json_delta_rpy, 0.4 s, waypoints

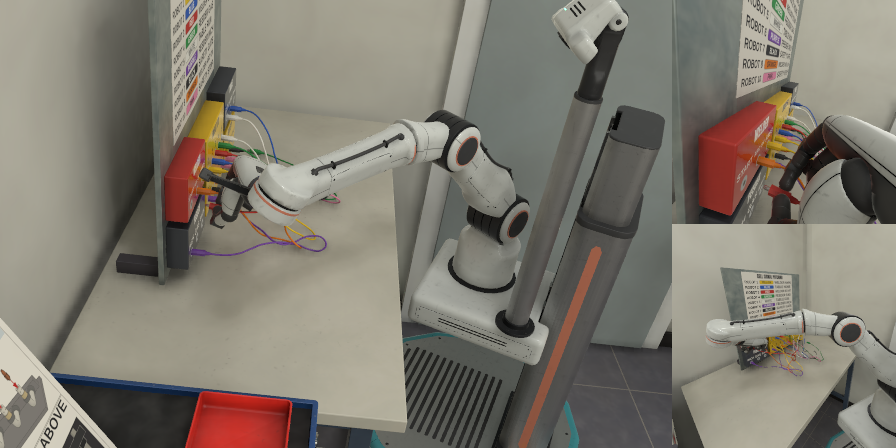R 531 479 163, 53 -7 -84, 33 -90 28, 0, tips 26 51 154, 26 79 157, 10 64 89, -14 61 79, -31 59 72. Base. Camera -102 1474 918, 30 -78 -55, -90 -42 11

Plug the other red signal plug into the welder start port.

{"arm": {"position": {"x": 0.6, "y": -0.2, "z": 0.0}, "rotation": {"roll": 0.1, "pitch": 0.1, "yaw": -0.7}, "thumb": {"thumb_x": 2.1, "thumb_y": 5.5, "thumb_z": -2.2}, "index": {"index_x": 0.9, "index_y": -6.3, "index_z": -3.2}, "middle": {"middle_x": 0.0, "middle_y": 0.0, "middle_z": -0.1}, "ring": {"ring_x": -0.2, "ring_y": 0.4, "ring_z": -0.4}, "little": {"little_x": 0.8, "little_y": -0.5, "little_z": 0.5}}, "base": {"forward": 0.0, "left": 0.1, "turn_left": 0.0}}
